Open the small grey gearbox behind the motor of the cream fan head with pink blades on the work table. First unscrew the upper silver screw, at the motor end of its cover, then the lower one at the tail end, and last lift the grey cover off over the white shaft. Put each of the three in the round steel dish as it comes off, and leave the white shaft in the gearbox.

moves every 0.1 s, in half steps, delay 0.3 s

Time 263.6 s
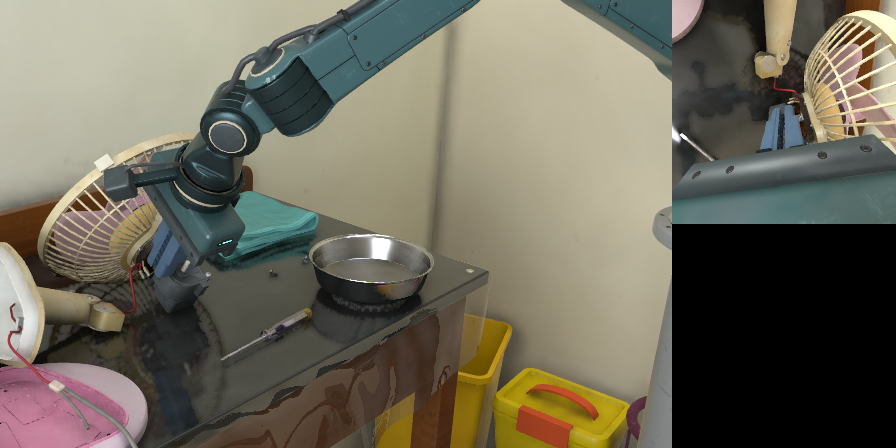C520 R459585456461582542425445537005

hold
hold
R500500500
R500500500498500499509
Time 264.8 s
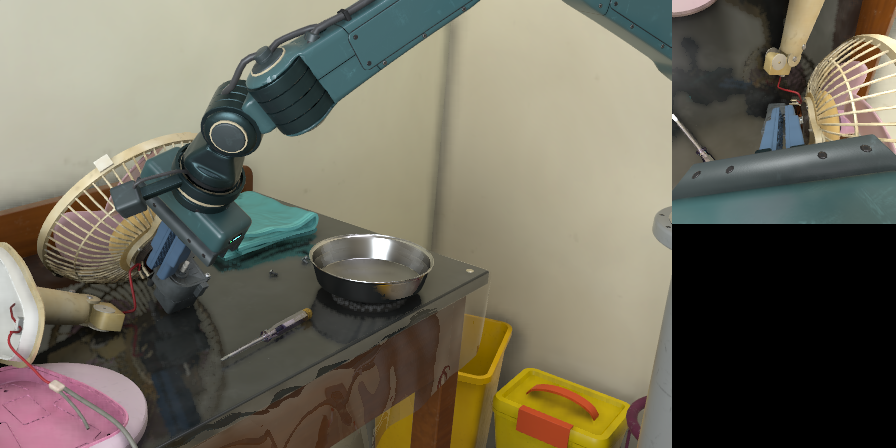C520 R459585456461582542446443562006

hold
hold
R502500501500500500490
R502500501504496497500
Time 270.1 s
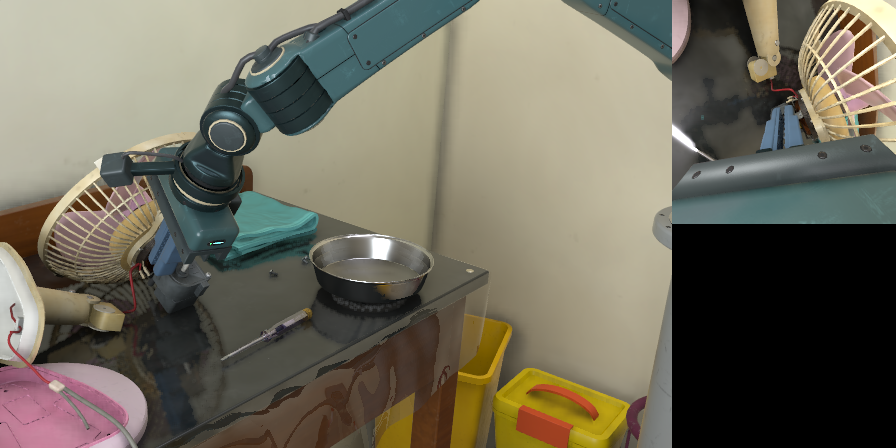C520 R459585456461582542442443558005

R499500497502494496500
hold
hold
R500500500500500500509
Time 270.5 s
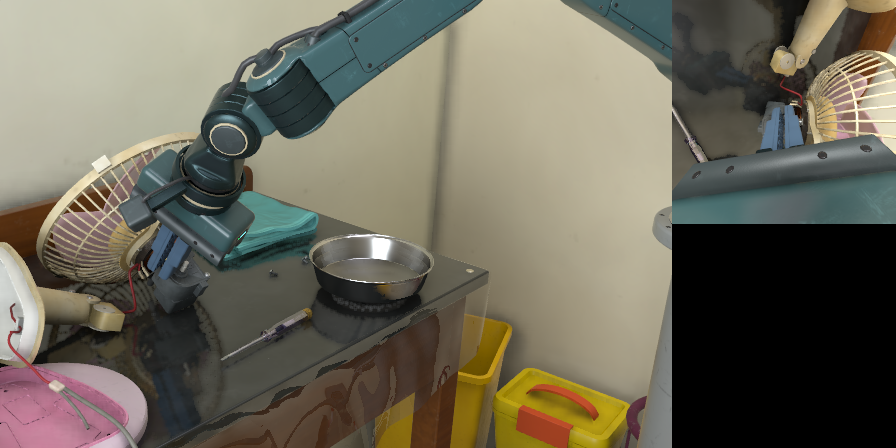C520 R460585456460582542419448525005

R500500500496506503500
R499498502482534518500
R496498503468564534509
R498498504463578540509
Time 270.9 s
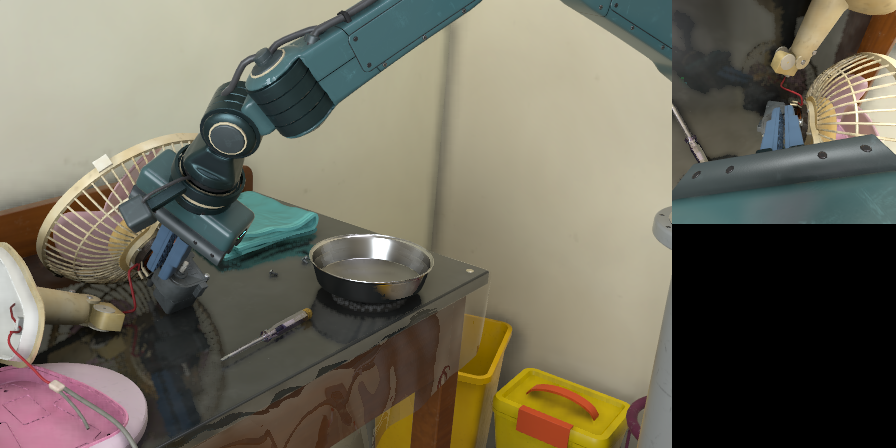C520 R459585456461582542419448526005

R498498504463580540509
R498498504473558529509
R499500502487528514500
hold
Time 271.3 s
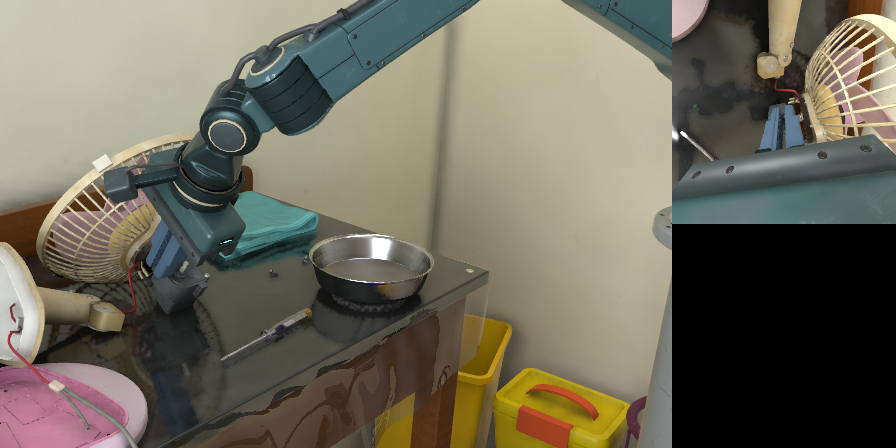C520 R459585456460582541453443567006

hold
R500500500501498498490
R500500500504494497500
R501502498517466484500
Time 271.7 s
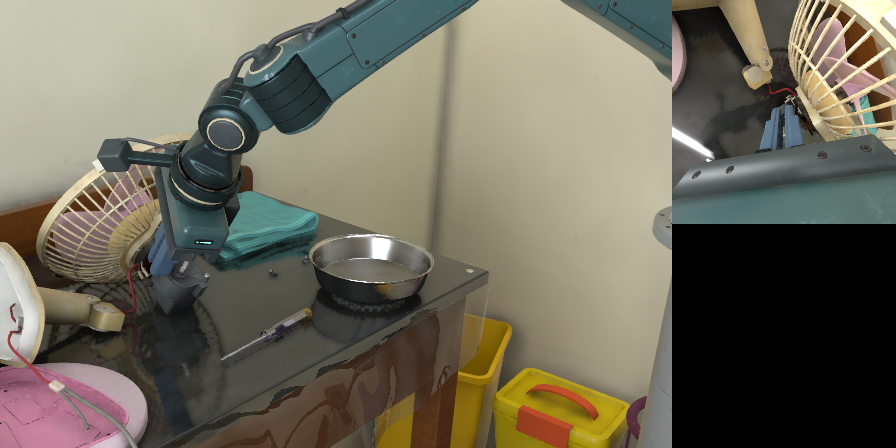C520 R459585456460582541473446580006

R502502496531436468500
R504504497538420458500
R504504497539418457500
R504502497527442471500
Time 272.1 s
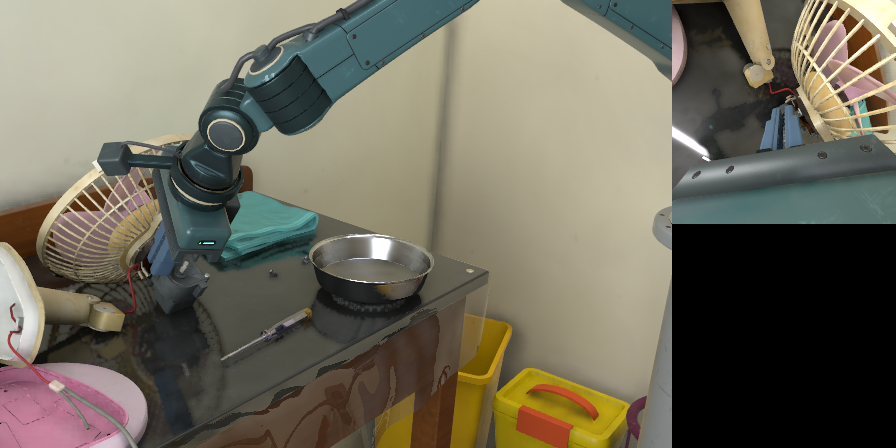C520 R459585456460582542456443570005

R501502498512474488500
hold
hold
R498500499498500499509
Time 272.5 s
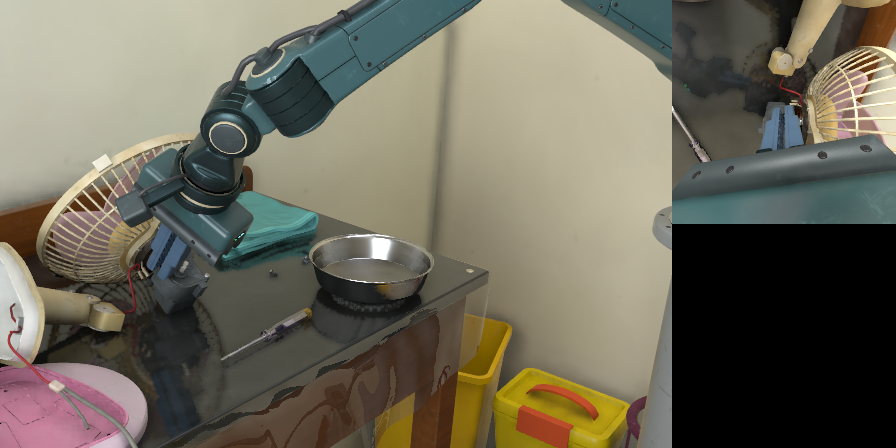C520 R460585456460582541419447526005

R498500499496506503500
R497498501483534516500
R496498503469564532500
R497498505462582542500
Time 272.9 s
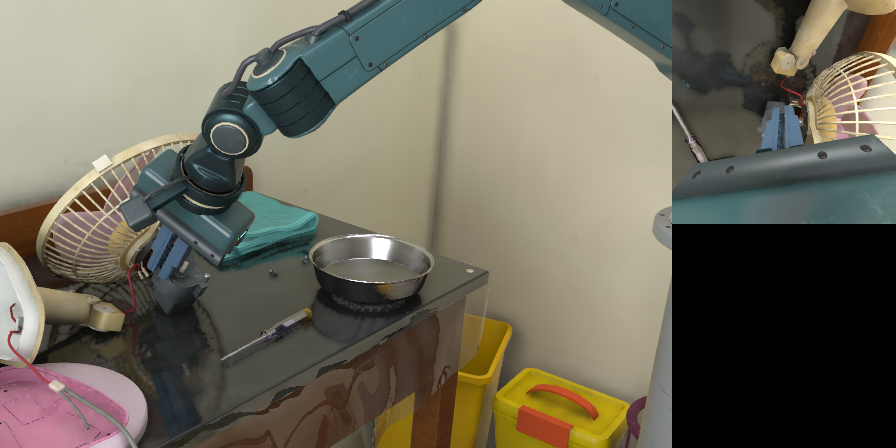C520 R459585456461582541420447528005

R499498506462582542509
R500498504473556529509
R501498503488526512509
R499500502497506501509
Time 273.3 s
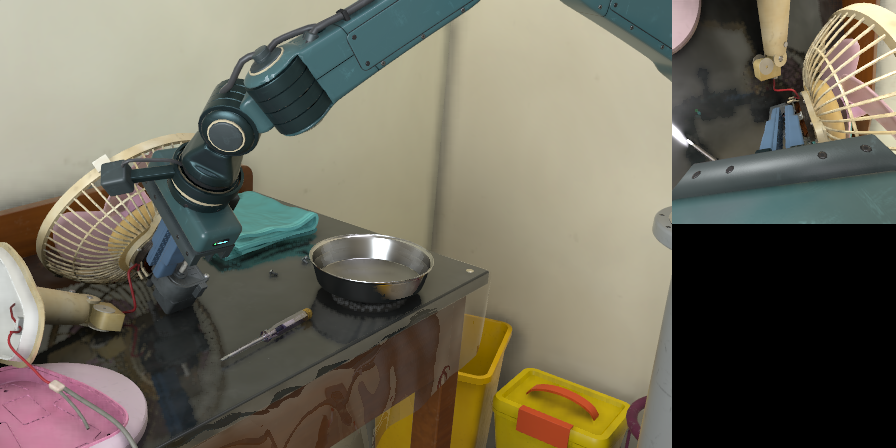C520 R459585456460582542461444573006

R500500500500500500500
hold
hold
R500500500500500500490
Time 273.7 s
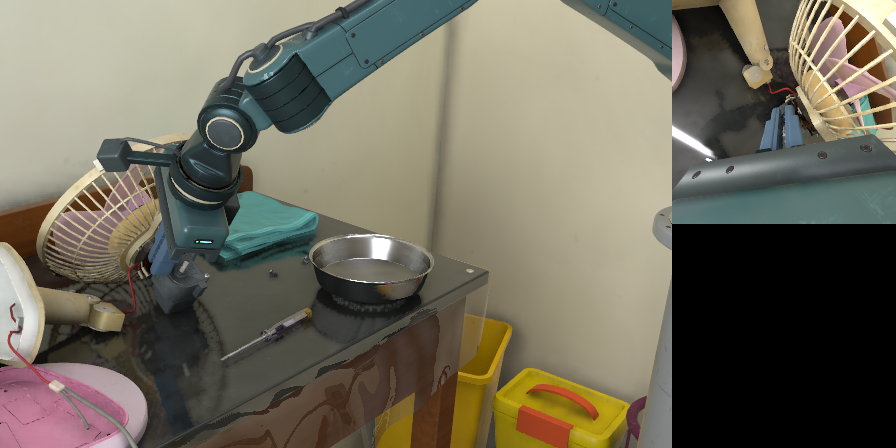C520 R459585456461582541472447580006

R500500500504494497500
R501502498517468484500
R502502496531438468500
R502502496538420458500
R504502497538420458500
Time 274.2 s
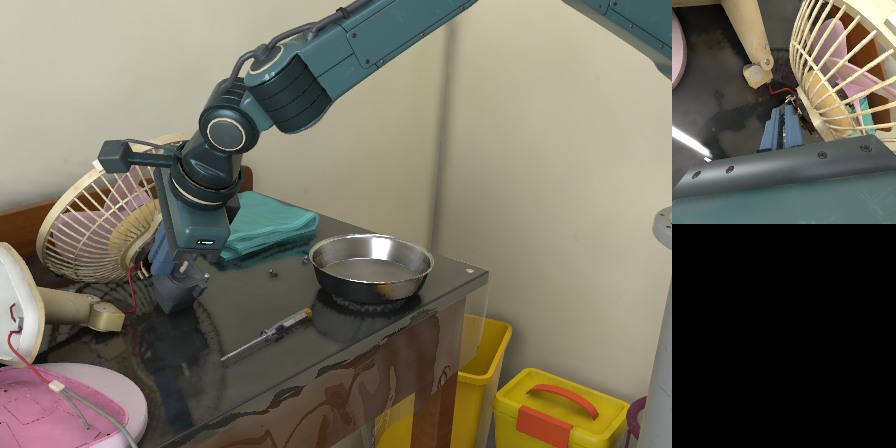C520 R459585456460582542457443570005

R504502497526444473500
hold
R500500500502494496500
hold
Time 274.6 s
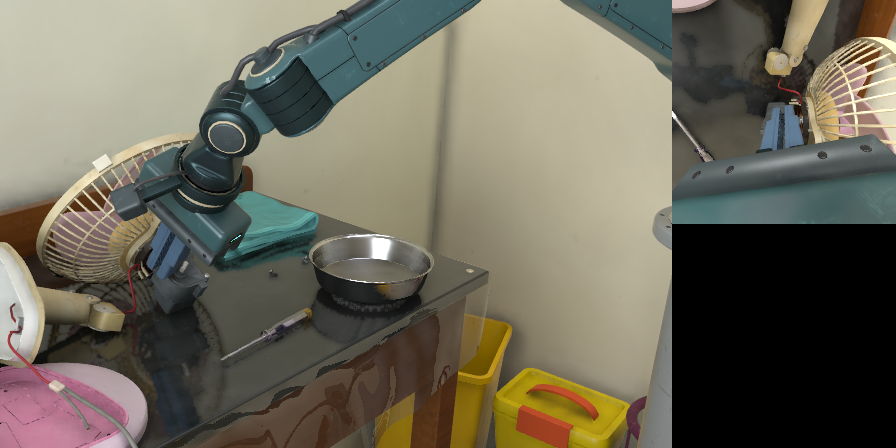C520 R459585456460582542421447530005

hold
R500500500499502502509
R498500499498506504500
R497498501485532517500
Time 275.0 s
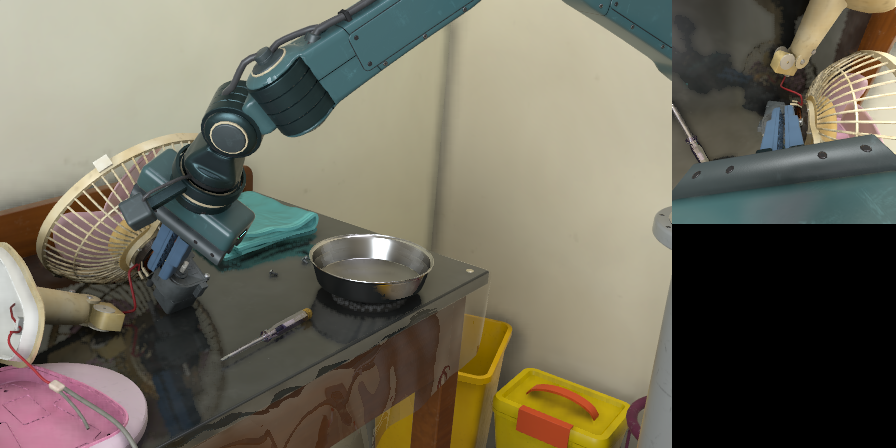C520 R460585456461582541419448527005

R496498503469564532509
R498496504460580541509
R498498504463578540509
R498498504474556527509
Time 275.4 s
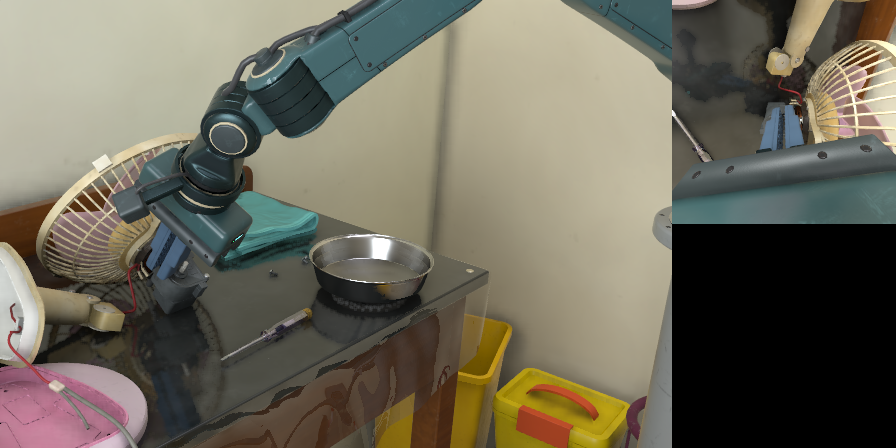C520 R459585456461582541435443550006

R499498502488524512500
hold
hold
R500500500502500501490
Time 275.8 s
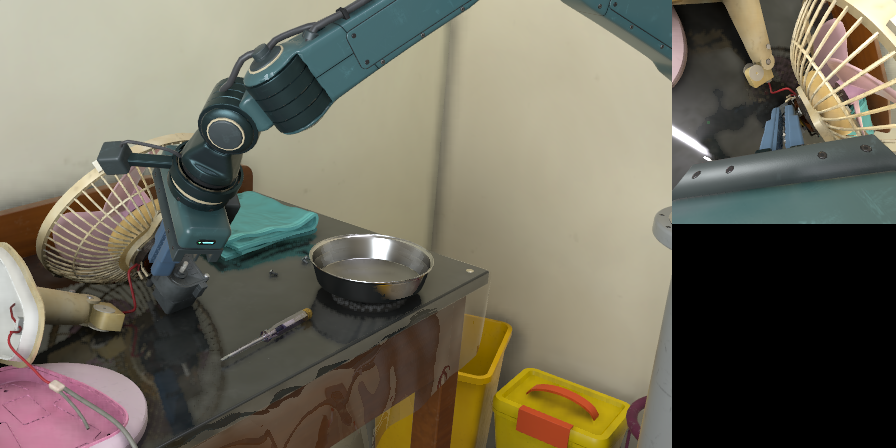C520 R459585456461582541472447580006

R500500500504494497500
R501502498518466482500
R501502498532436466500
R502502496540420459500
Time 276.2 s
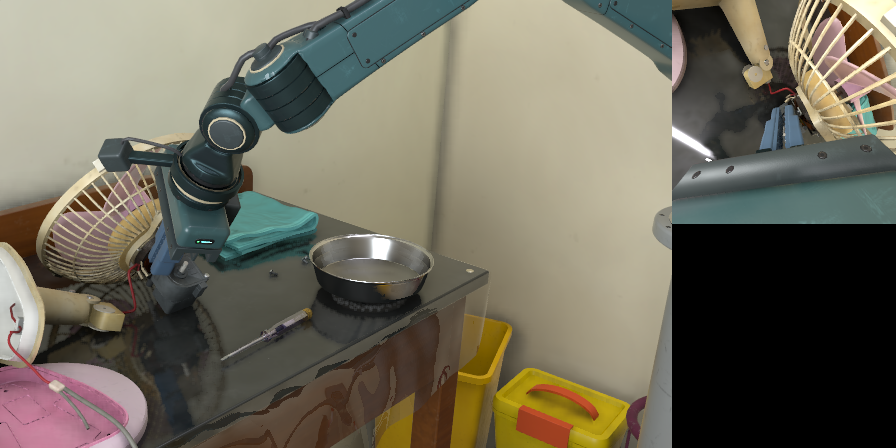C520 R459585456460582541471446579006

R504502497536424462500
R503502499523450476500
R501500498510480489500
hold
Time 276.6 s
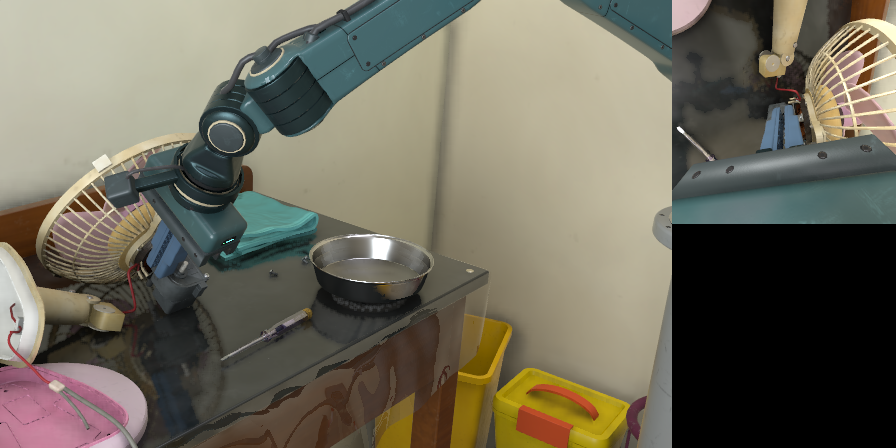C520 R459585456461582542426445539005

hold
hold
R500500500500500500509
R500500500496504503500
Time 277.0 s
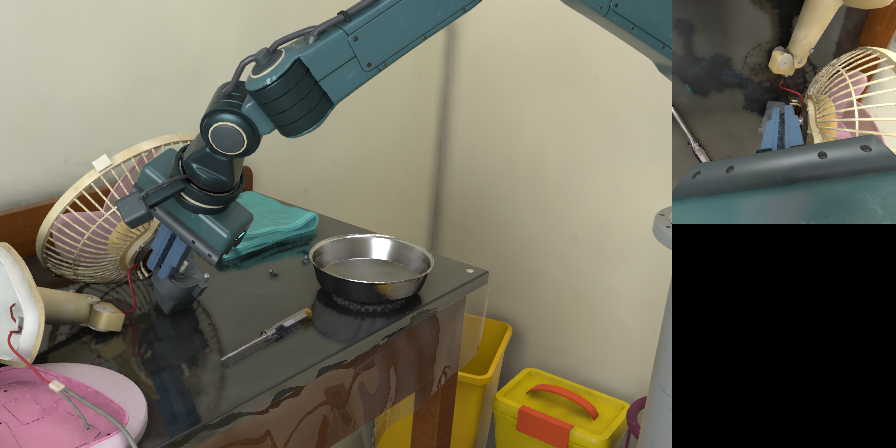C520 R459585456461582542421447530005

R497498501483532516500
R497498501469564532500
R496498503462580542509
R497498505463578540509
R498498504477548524509
R501500503491520509509
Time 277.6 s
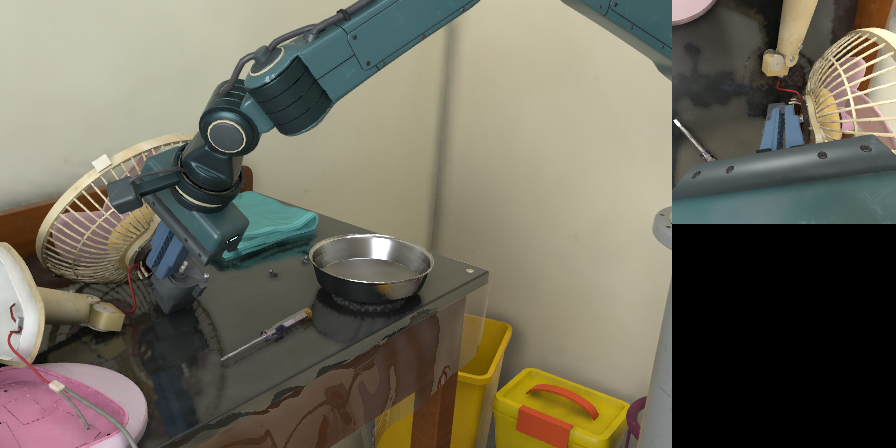C520 R459585456461582541443443559006

hold
hold
R500500500500500500490
R500500500502494496500
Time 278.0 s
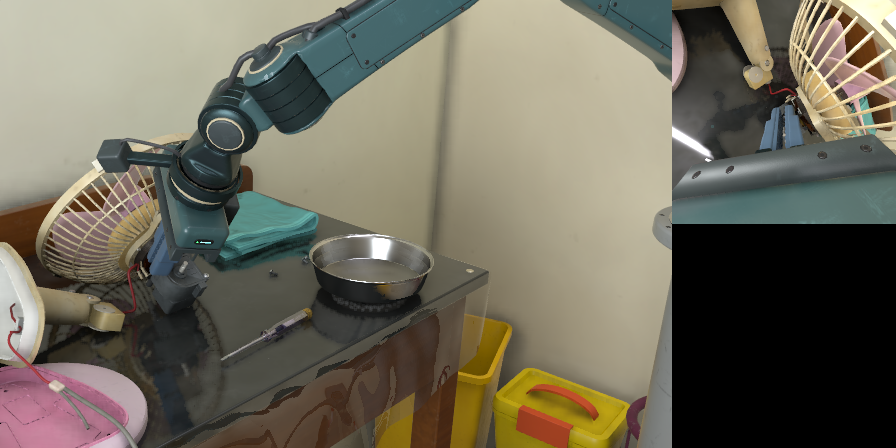C520 R459585456460582541472446580006

R501502498515466483500
R502502496531438468500
R502504496539422461500
R504504497540418459500
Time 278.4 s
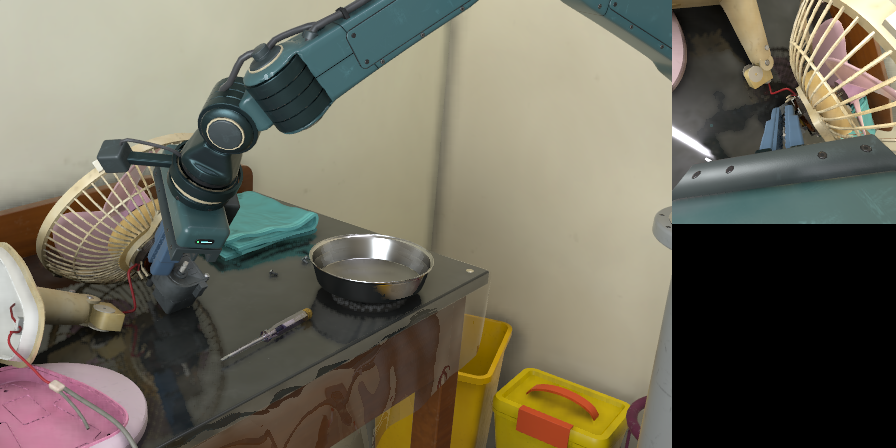C520 R459585456461582541463445575006

R504502497529438467500
R501502498514470485500
hold
R500500500500498500500
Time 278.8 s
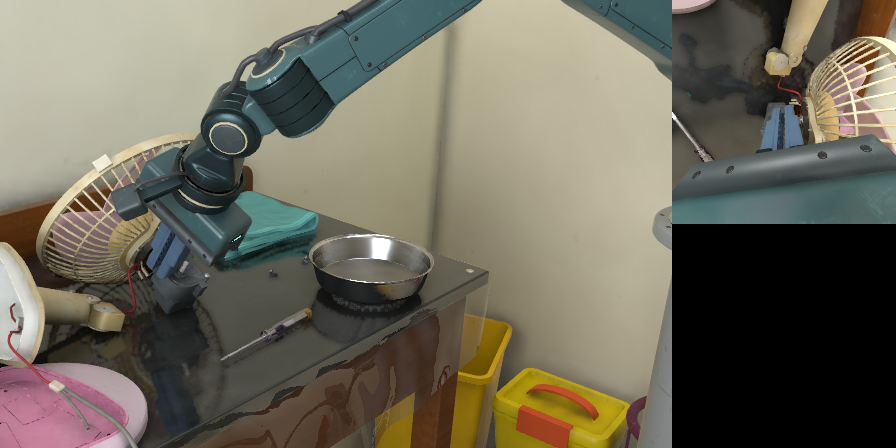C520 R459585456460582542420447528005

hold
hold
R498500499498500499509
R498500499497506501500
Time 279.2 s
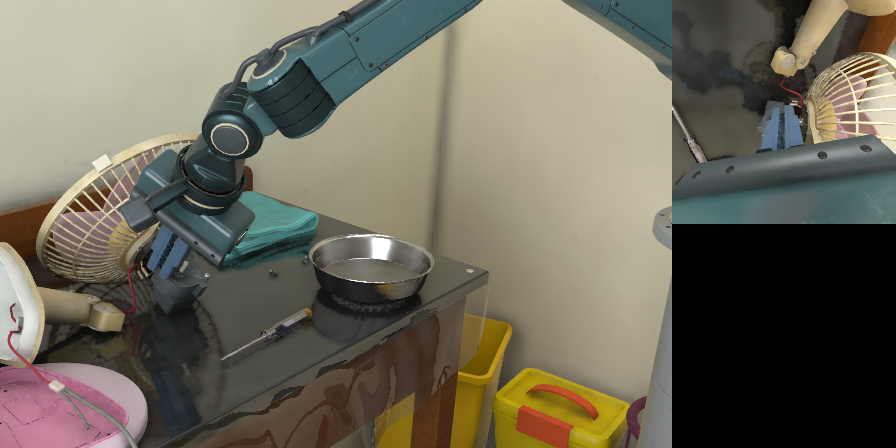C520 R459585456460582542418448525005

R497498501483532516500
R497498501471562533500
R498498504463578540509
R498498504460582541509
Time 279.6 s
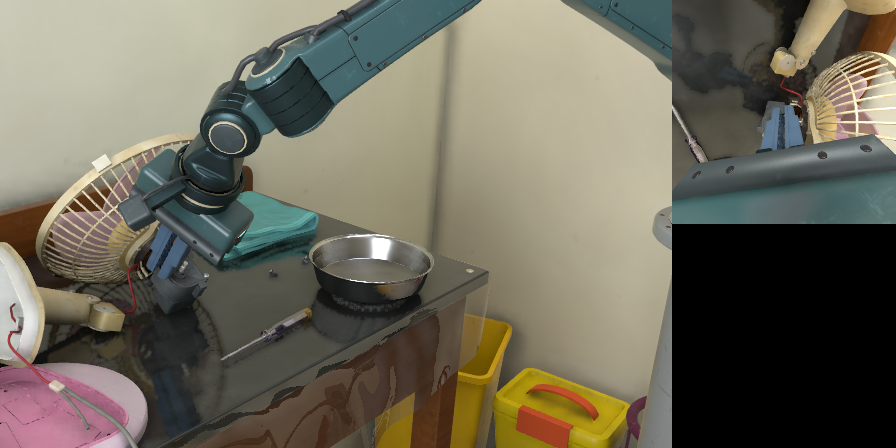C520 R459585456460582541423446534005

R500498504470562530509
R501498503487530514509
R501500503
hold
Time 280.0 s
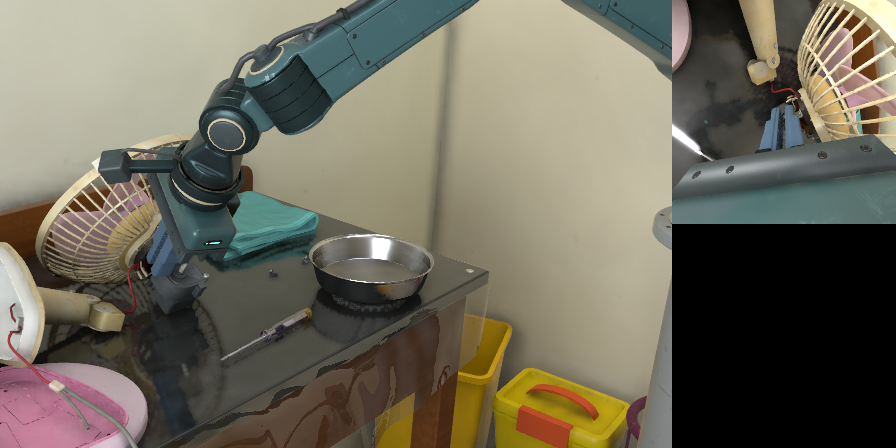C520 R459585456460582541468446578006

R499500502500500500500
R500500500500500500490
hold
hold
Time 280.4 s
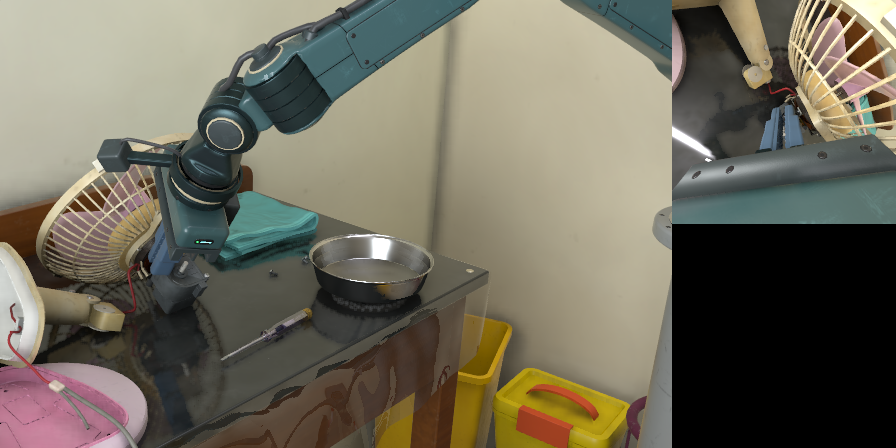C520 R459585456461582541472446580006

R500500500510480489500
R501502498524448474500
R502502496535426464500
R504502497540418459500
R504502497532434466500
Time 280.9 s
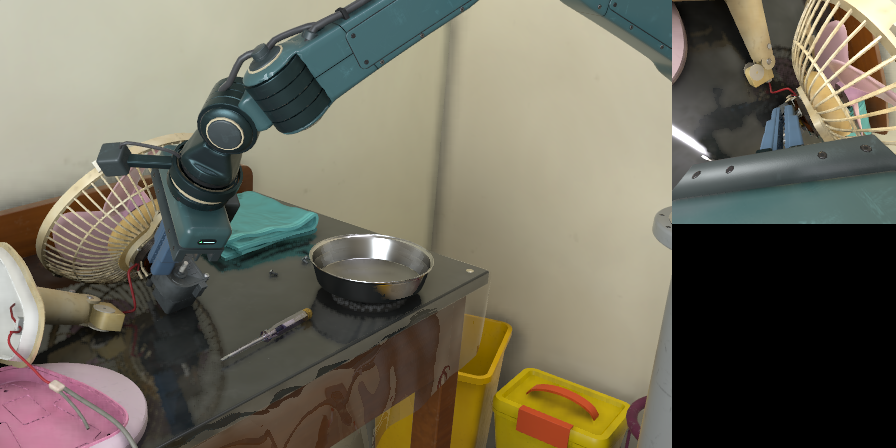C520 R459585456461582541455444569005

R501500498518464482500
R501500498505488494500
hold
hold
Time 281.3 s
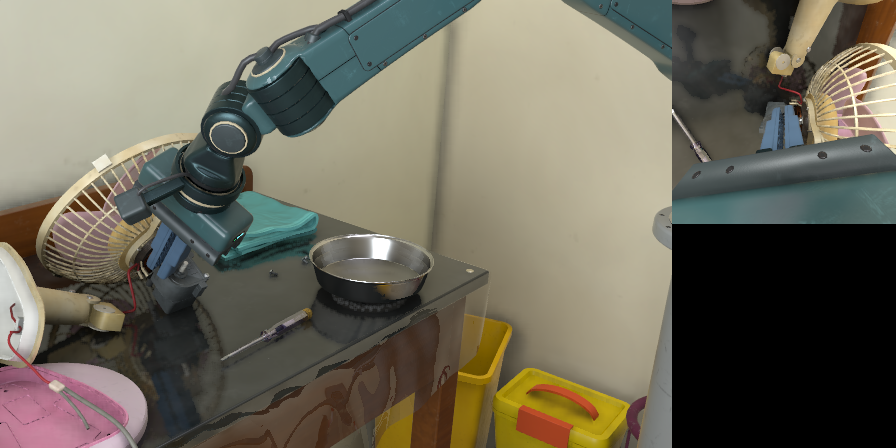C520 R459585456460582542421447529005

R500500500500500500509
R500500500496506503500
R497498501483534516500
R496498503470562530509
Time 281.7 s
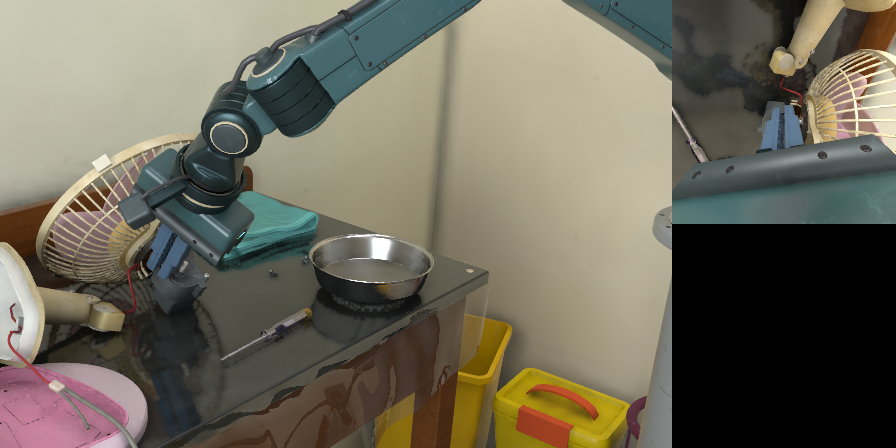C520 R459585456460582541420447528005

R496498503464576538509
R497498505463578540509
R498498504474556530509
R499500502489524513500
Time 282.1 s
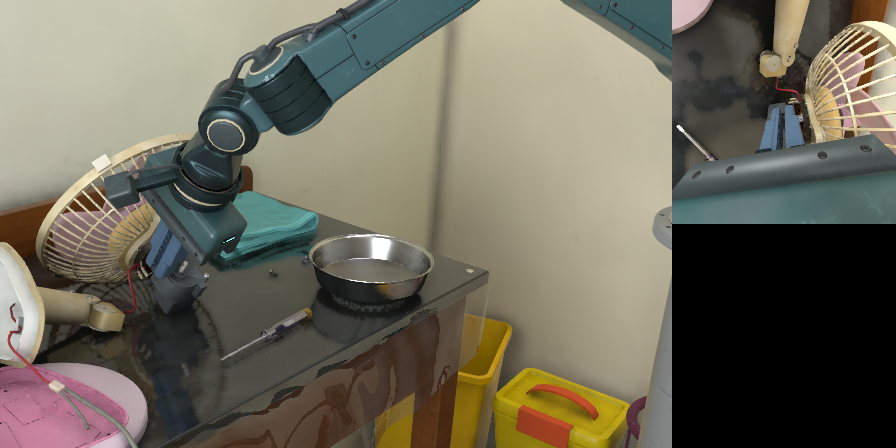C520 R459585456461582541447443563006

hold
hold
R500500500500500500490
R500500500502494496500
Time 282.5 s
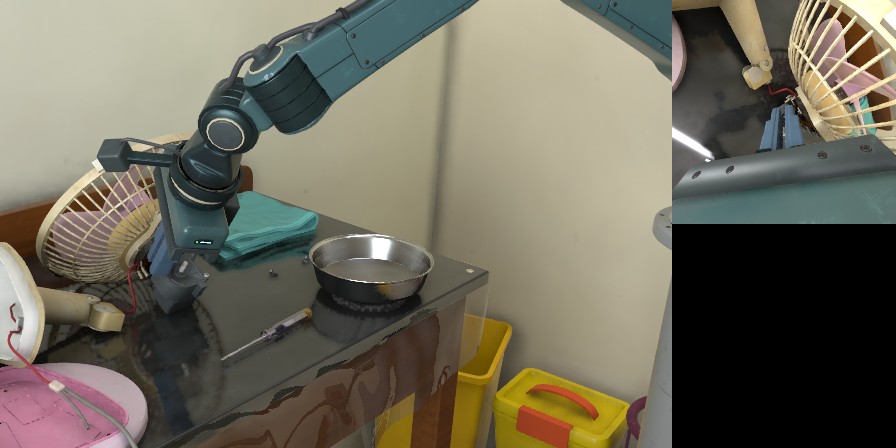C520 R459585456460582542472446580006

R501502498515466483500
R502502496531436468500
R504504497540420459500
R504504497540420459500
R504502497528442469500
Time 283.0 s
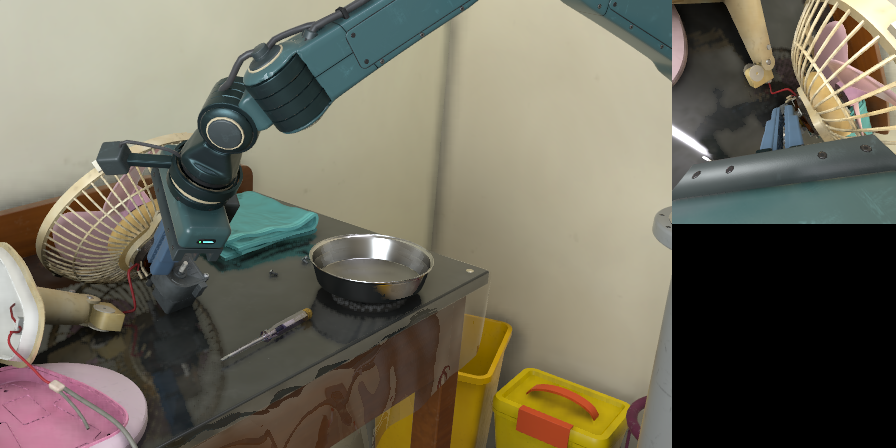C520 R459585456460582541456444570005

R501500498511474486500
hold
hold
R500500500500500500509
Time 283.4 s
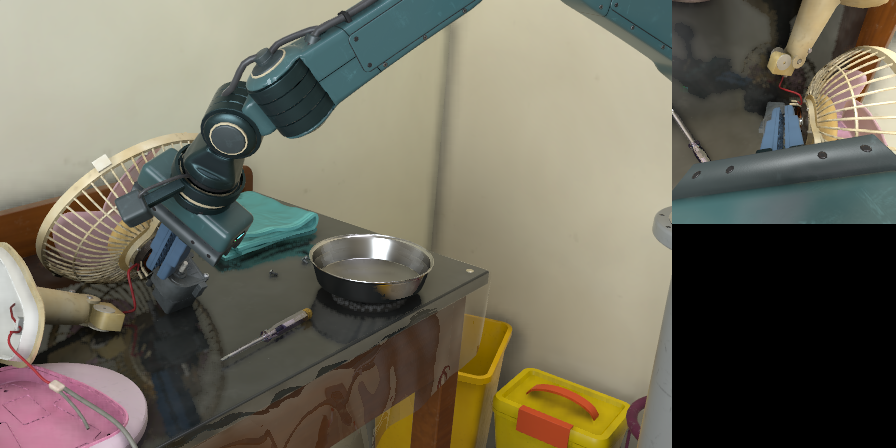C520 R459585456461582542419448526005

R500500500498506504500
R497498501485534517500
R496498503469564532500
R497496505460580541509
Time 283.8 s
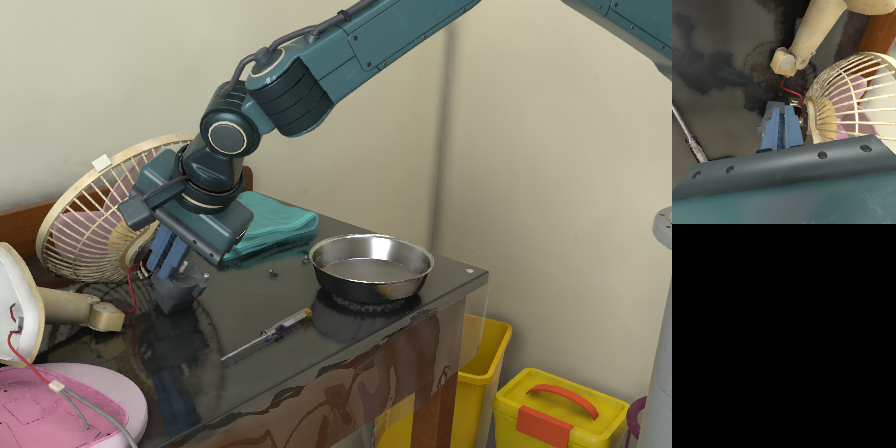C520 R459585456461582541419448526005

R497496505459582543509
R498498504473556529509
R499500502489524513500
hold
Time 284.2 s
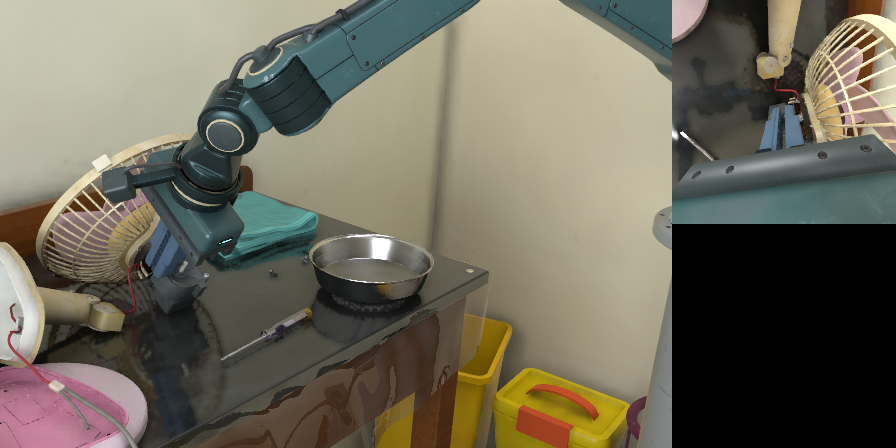C520 R459585456461582541454444568006

hold
R500500500500500500490
R500500500504496497500
R501502498518466482500
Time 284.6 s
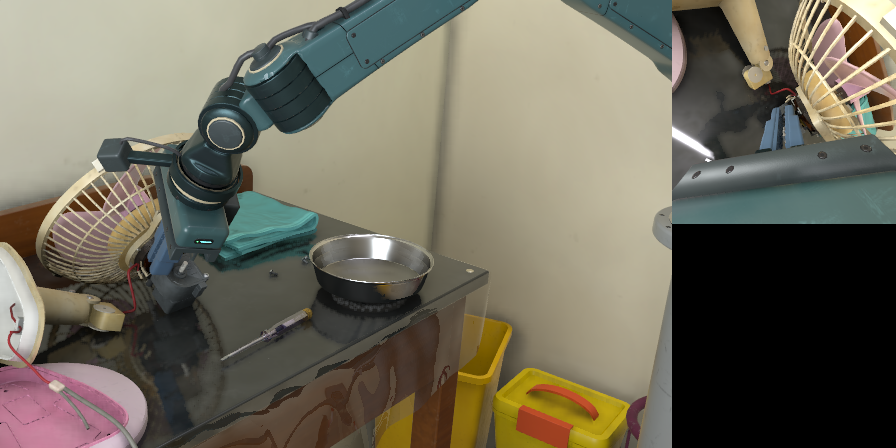C520 R459585456460582541472446580006

R502502496532436466500
R502504496538420458500
R504504497538420458500
R504502497527442471500
hold
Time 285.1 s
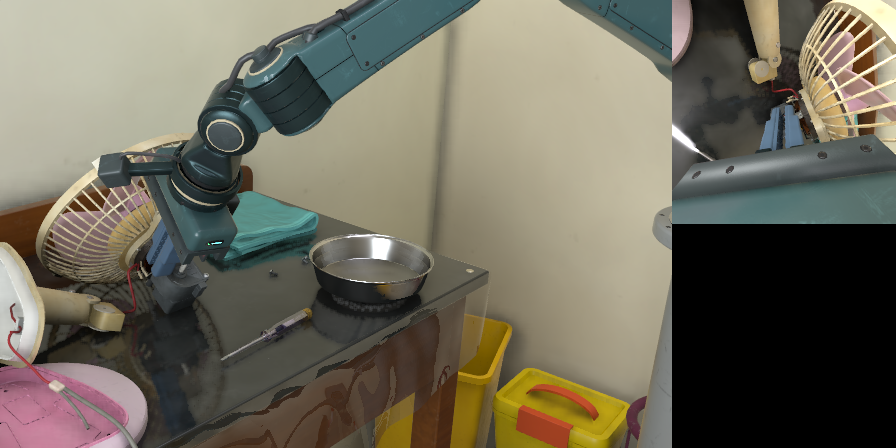C520 R459585456461582542442443558005

hold
hold
R500500500498500499509
R500500500496506503500
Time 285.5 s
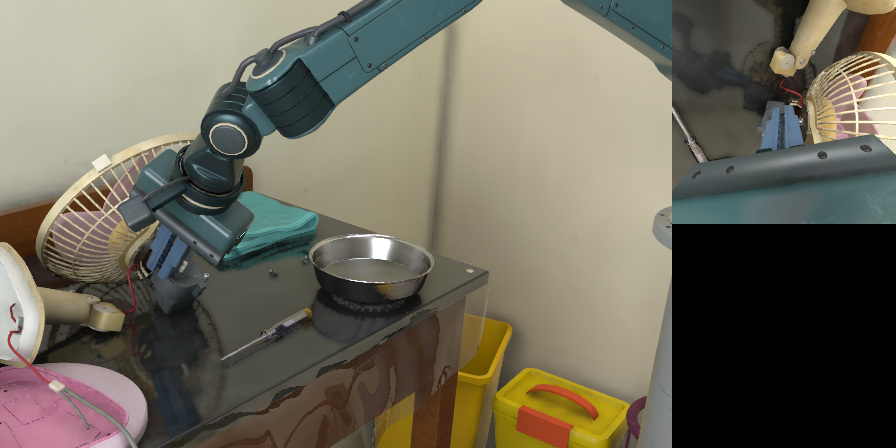C520 R459585456460582542419447526005

R497498501483534516500
R497498501469564532500
R496496503460580541509
R497496505462582542509
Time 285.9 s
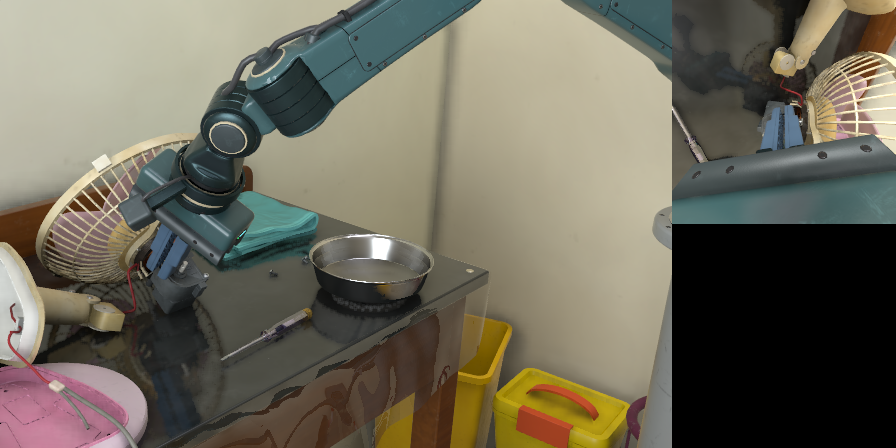C520 R459585456461582542424446536006

R498498504473556529509
R499500502489526513500
hold
R499500502500500500500
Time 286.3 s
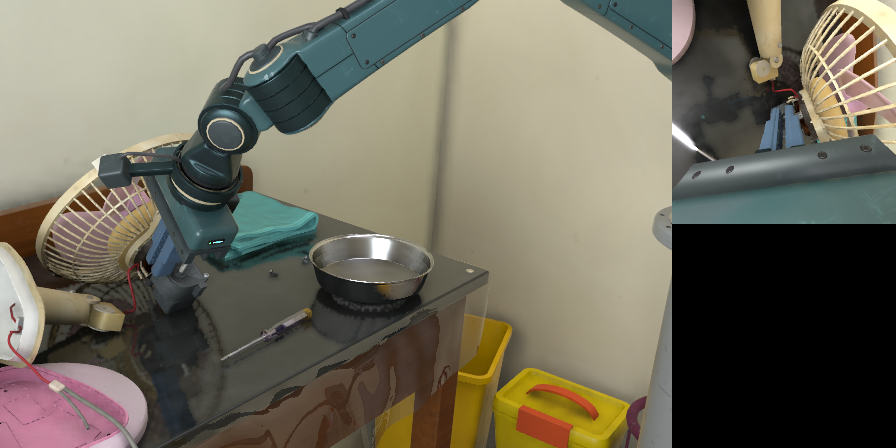C520 R459585456461582542467445577006

hold
hold
hold
R500500500500500500490
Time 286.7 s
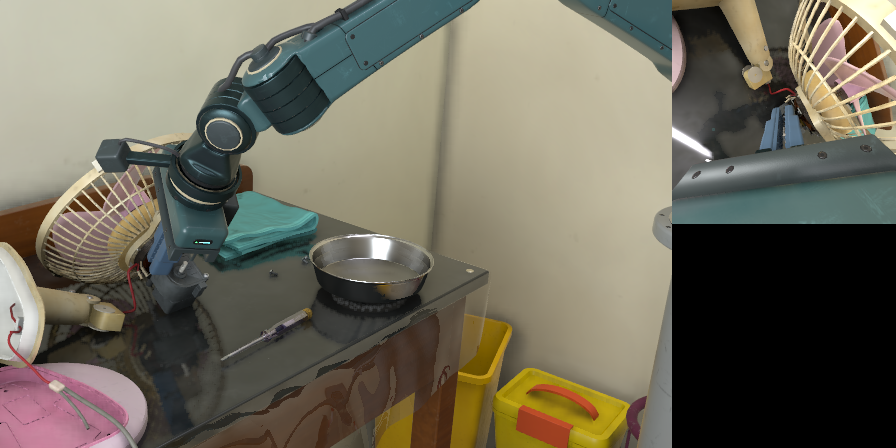C520 R459585456461582541472446580006

R500500500504494497500
R501502498517466484500
R502502496531436468500
R504504495538420458500
R504504495541416457500
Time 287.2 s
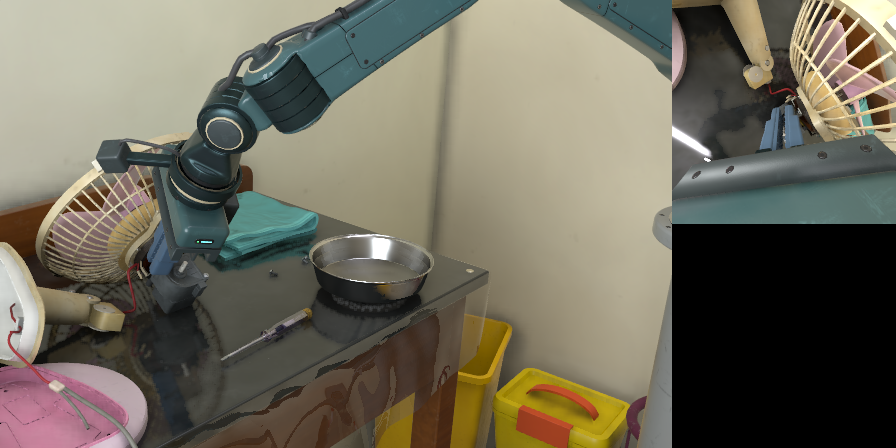C520 R459585456460582541462444574006

R504502497531438468500
R501502498514470485500
R501500498
hold
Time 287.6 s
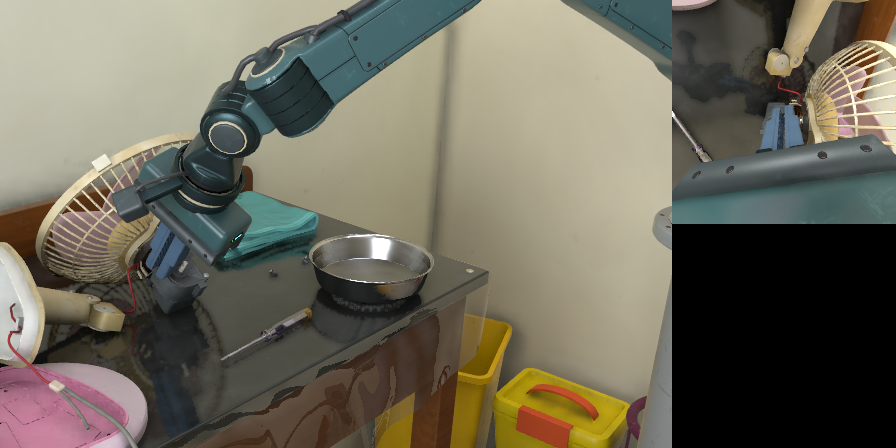C520 R459585456460582542418448524005

hold
R500500500500500500509
hold
R500500500496506503500
R497500501483534516500
R496498503469564532509
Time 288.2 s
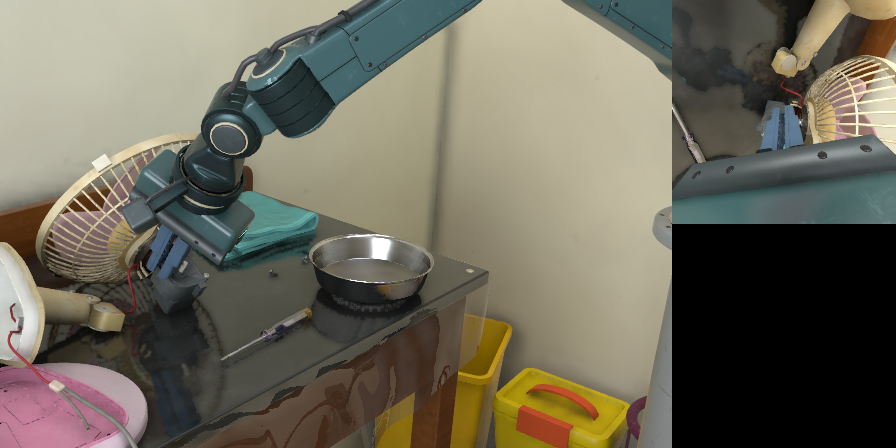C520 R459585456460582542417448522005

R496498505463580540509
R497496505460582541509
R497498505469562532509
R498498504486530515500
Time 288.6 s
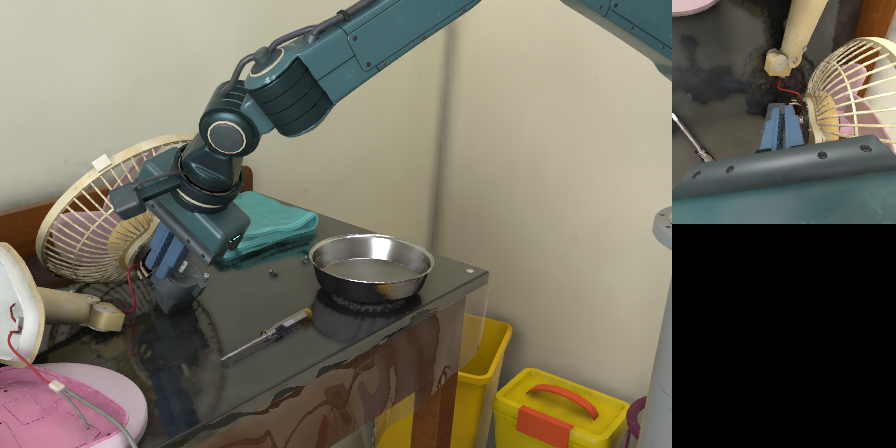C520 R459585456461582541438443553006

R499500502
hold
R500500500500500500490
hold
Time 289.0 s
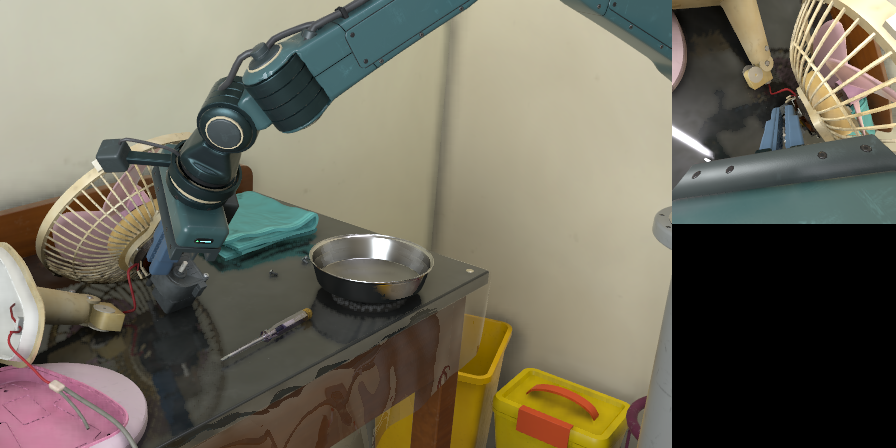C520 R458585457461582541472446580006

hold
R501502498510478489500
R502502496526446473500
R504504495536424462500
